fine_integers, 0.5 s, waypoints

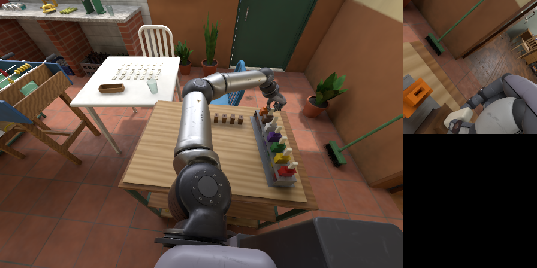R -234 -630 929, -1 0 -100, -100 -5 1, 6, tips 15 25 104, 13 50 105, 5 38 53, -8 36 47. Base. Head -85 52. Camera 55 -78 1419, 5 -61 -79, -100 -9 0
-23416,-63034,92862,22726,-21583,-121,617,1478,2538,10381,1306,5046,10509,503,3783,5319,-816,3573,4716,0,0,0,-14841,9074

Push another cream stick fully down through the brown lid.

-23138,-63044,94687,22777,-21551,-101,1282,1465,2049,10390,1293,5557,10536,499,3788,5315,-811,3497,4787,-3,4,0,-14836,9074
